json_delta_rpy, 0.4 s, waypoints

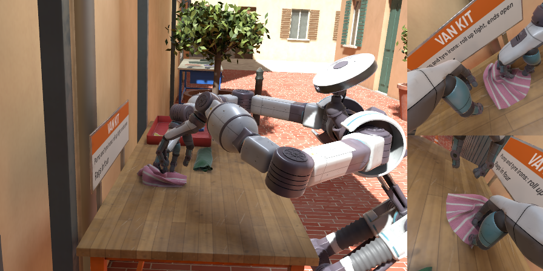R 842 -16 871, 0 1 -100, 53 85 1, 30, tips 22 35 152, 30 83 154, 6 87 153. L 801 146 964, 1 1 -100, -100 0 -1, 51, tips 21 -22 153, 30 -94 155, 6 -94 155. Base. Camera 708 1617 1459, 0 -97 -26, -100 -1 4

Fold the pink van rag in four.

{"right": {"position": {"x": 0.5, "y": 0.9, "z": -3.4}, "rotation": {"roll": -0.3, "pitch": 0.5, "yaw": 0.0}, "grip": 0.18, "thumb": {"thumb_x": 0.0, "thumb_y": 4.3, "thumb_z": -0.5}, "index": {"index_x": 0.0, "index_y": -4.5, "index_z": 0.0}, "middle": {"middle_x": 0.0, "middle_y": -4.4, "middle_z": 0.6}}, "left": {"position": {"x": 0.5, "y": -0.1, "z": -0.4}, "thumb": {"thumb_x": -0.2, "thumb_y": 0.1, "thumb_z": 0.7}, "index": {"index_x": -0.1, "index_y": 0.5, "index_z": 0.0}, "middle": {"middle_x": 0.0, "middle_y": -0.1, "middle_z": 0.0}}, "base": {"forward": 0.0, "left": -0.1, "turn_left": 0.0}}
